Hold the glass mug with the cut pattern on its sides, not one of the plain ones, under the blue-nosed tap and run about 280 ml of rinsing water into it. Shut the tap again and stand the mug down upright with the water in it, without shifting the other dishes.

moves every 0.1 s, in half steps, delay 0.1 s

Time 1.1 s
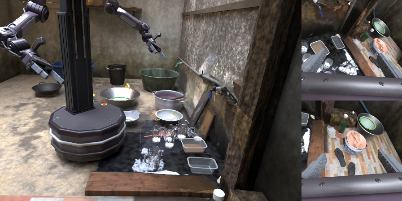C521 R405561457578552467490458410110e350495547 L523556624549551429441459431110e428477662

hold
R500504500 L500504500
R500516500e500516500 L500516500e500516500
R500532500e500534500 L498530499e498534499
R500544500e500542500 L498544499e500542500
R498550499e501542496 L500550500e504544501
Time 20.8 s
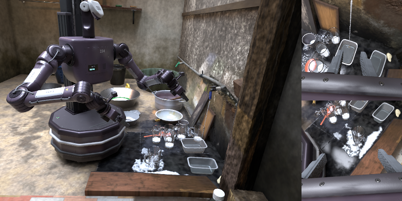C521 R469627497552571548567500426110e360589466 L562619562565572524535500406036e493609626

L432562451498498503500
L432560451498498503500
L430562449497498505500
L430562449498498506504
L430562449499498504500
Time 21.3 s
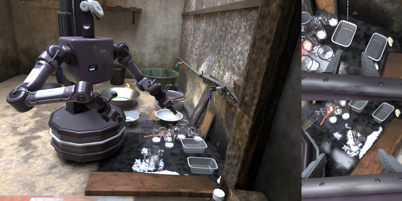C521 R469627497552571548567500426110e360589466 L542637548561575524537500407045e493611621

L430560449498498503503
L432562451497498505500
L432562451497498505500
L430562449498498503500
L432560451498498503504
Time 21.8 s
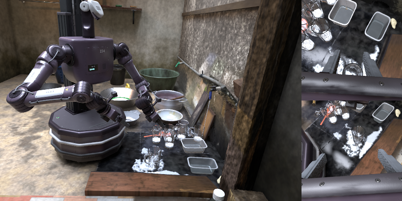C521 R469627497552571548567500426110e360589466 L525652535558578524539500408048e491613611

L435564453498498506500
L442566457497498508500
L454570468494496508500
L468574480493494510500
L482574490494492513500
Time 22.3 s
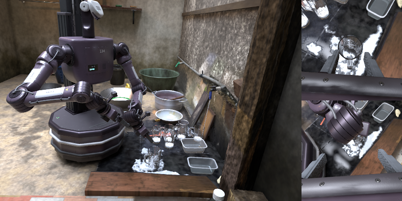C521 R469627496552571548567500426110e360589466 L509671523553581524542500409052e486615599

L492566497494492513500
L496546499496496509500
L497528501498498506500
L499512502498498503500
L499502502
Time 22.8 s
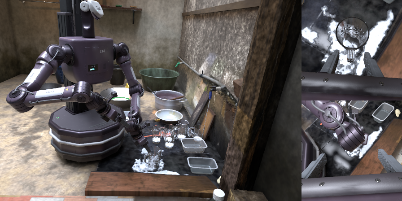C521 R469627497552571548567500426110e360589466 L506686522544586524547501412052e481616595

hold
hold
hold
hold
L503498499
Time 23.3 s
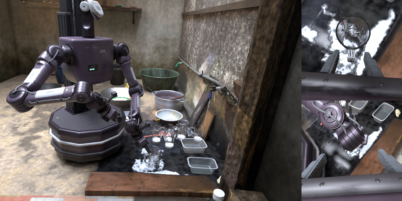C521 R469627496552571548567500426110e360589466 L506687522544587524547500412052e481616596

hold
hold
hold
hold
hold
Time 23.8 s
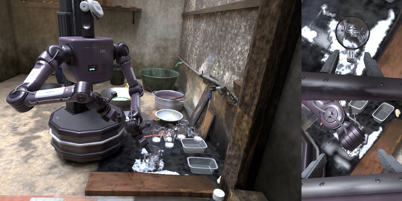C521 R469627496552571548567500426110e360589466 L506687522544587524547500412052e481616596

L498506499
L498516499
L496530499
L496542499
L496552499
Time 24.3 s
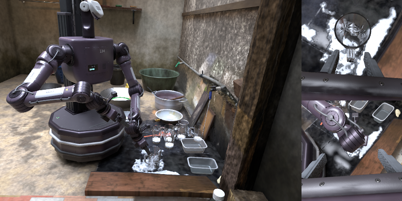C521 R469627497552571548567500426110e360589466 L506691521544587524548500412052e481616594

L496556499
L497552501
L500546500
L503536502
L503528502
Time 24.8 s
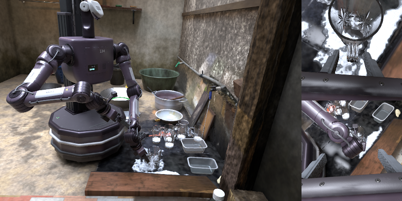C521 R469627496552571548567500426110e360589466 L505706521544586524548500412052e478615586

L503518502
L502510501
hold
L500500500
hold
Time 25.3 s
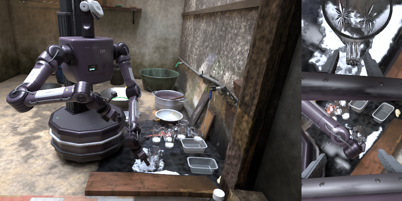C521 R469627496552571548567500426110e360589466 L506710521544587524547500412052e477615585

hold
hold
hold
L500500500500500500460
L500500500500500500460
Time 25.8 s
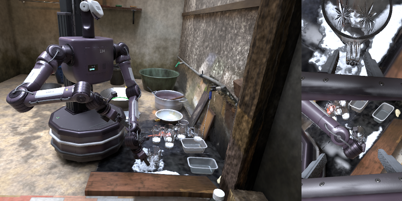C521 R469627496552571548567500426110e360589466 L506710521544587524547500412052e477615585

L500498500500500500460
hold
hold
L499498502500500500460
L499498502500500500470
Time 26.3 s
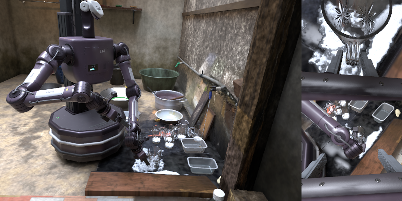C521 R469627496552571548567500426110e360589466 L506710521544587524547500412030e477615584

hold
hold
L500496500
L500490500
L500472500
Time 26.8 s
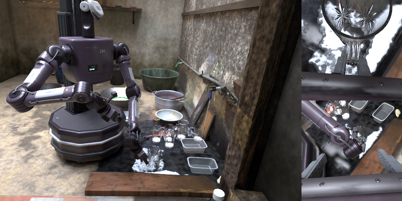C521 R469627496552571548567500426110e360589466 L506710521544587524547501412020e477615585

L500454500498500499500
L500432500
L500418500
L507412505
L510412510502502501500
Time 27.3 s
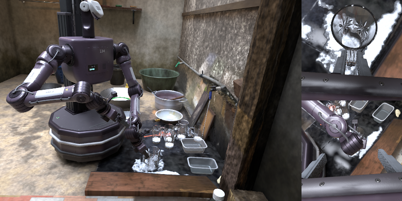C521 R469627497552571548567500426110e360589466 L506696521544587523547499412021e481616593

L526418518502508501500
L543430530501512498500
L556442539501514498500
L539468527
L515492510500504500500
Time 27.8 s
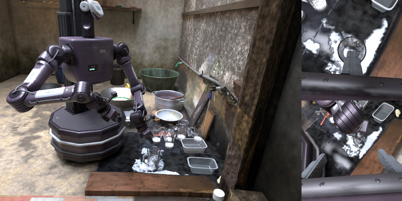C521 R469627497552571548567500426110e360589466 L515675527546587520540500408000e484616605

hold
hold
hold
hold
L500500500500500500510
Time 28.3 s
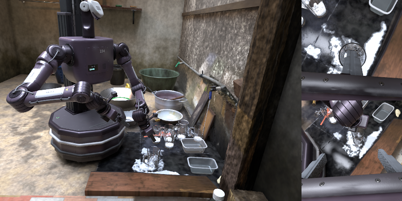C521 R469627497552571548567500426110e360589466 L516674529546587519538500408000e485616607

L495506497500498500509
L487512494500496500526
L477524487500494500500
L469536478500492500536
L465540476500490500500
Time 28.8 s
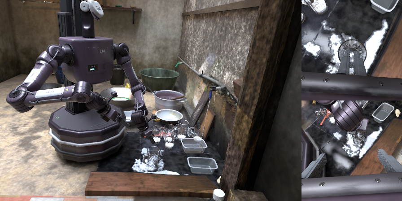C521 R469627497552571548567500426110e360589466 L513679526545587521541500409008e484616602

L467536477498492499540
L474528485498494499538
L482518490
L491508496499498502500
hold
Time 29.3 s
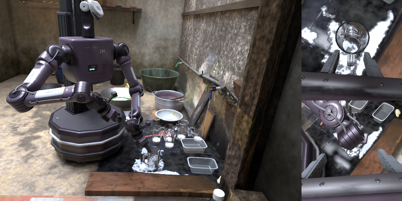C521 R469627497552571548567500426110e360589466 L506687522545586524547500412053e481616596

L500498500
hold
hold
hold
L498506499
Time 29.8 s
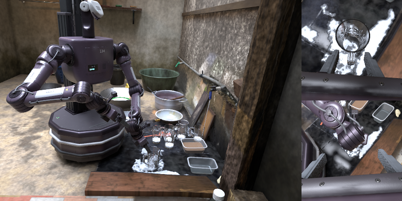C521 R469627497552571548567500426110e360589466 L506687522544587523547500412053e481616596

L496516499
L494530498
L492542497
L492552494
L492556494
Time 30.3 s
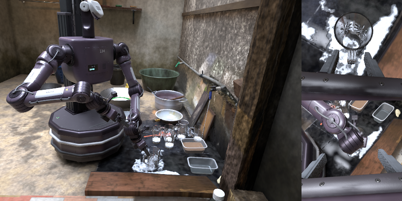C521 R469627496552571548567500426110e360589466 L504695521544587524547500412053e480616591

L494552498
L498546499
L502536501
L502528504
L503518502
